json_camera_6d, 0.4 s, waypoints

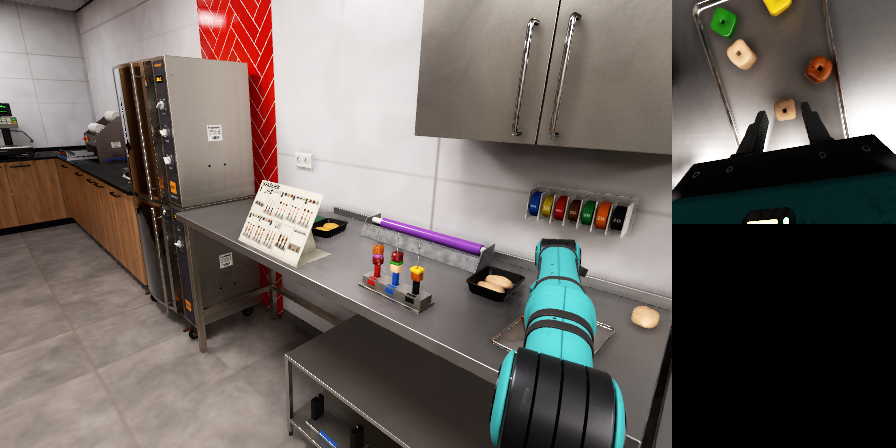R 576 263 976, 26 83 49, 61 25 -75, 46. Base. Camera 602, 1 -95 -31
{"arm": {"position": [0.576, 0.263, 0.976], "rotation": [0.744, -0.496, 0.448, 0.615, 0.245, -0.750], "gripper": 0.046}, "base": [0.000, 0.000, 0.000]}

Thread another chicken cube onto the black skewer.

{"arm": {"position": [0.575, 0.296, 0.987], "rotation": [0.755, -0.491, 0.435, 0.600, 0.248, -0.760], "gripper": 0.046}, "base": [0.000, 0.000, 0.000]}
